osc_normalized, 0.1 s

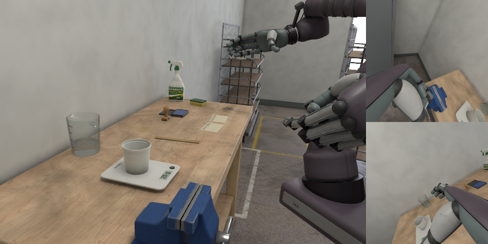R 208 -406 409, 88 24 -41, 26 -96 -1, 114, tips 15 -48 120, 21 134 124, 4 133 123, -13 134 119, -31 133 100. L 473 45 336, 16 -83 -53, -83 -40 38, 0, tips 22 -47 90, 15 -43 141, 6 -35 80, -9 -32 70, -22 -31 63. Camera 814 348 466, -43 -85 -31, -90 44 3

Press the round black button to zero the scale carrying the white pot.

[0.000, 0.000, 0.000, 0.000, 0.000, 0.000, -1.00, 0.000, 0.000, 0.000, 0.000, 0.000, 0.000, 0.000, 0.000, 0.000, 0.000, 0.000, 0.000, 0.000, 0.000, 0.000, 0.053, -0.070, -0.042, 0.095, -0.025, -0.067, 1.00, 0.000, 0.000, 0.000, 0.000, 0.000, 0.000, 0.000, 0.000, 0.000, 0.000, 0.000, 0.000, 0.000, 0.000, 0.000]
